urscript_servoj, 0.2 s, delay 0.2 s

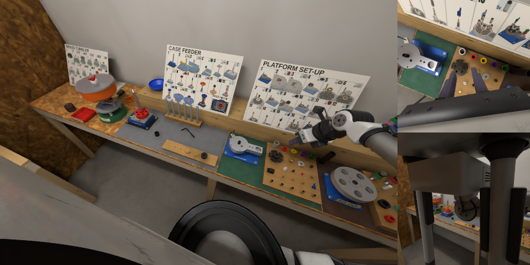R joints 82 105 -100 103 108 -55 -18, 741 -225 171, 34 18 -92, 55 -84 4, 35. Torso joints 664. Base. Camera 241 29 669, 60 24 -77, 37 -93 0
servoj([1.4390, 1.8367, -1.7495, 1.8031, 1.8771, -0.9568, -0.3072])
rq_move(174)
set_torso([0.664])
set_base([0.000, 0.000, 0.0000])

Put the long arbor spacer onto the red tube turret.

servoj([1.4381, 1.8366, -1.7502, 1.8023, 1.8766, -0.9567, -0.3068])
set_base([0.002, -0.041, -0.0049])
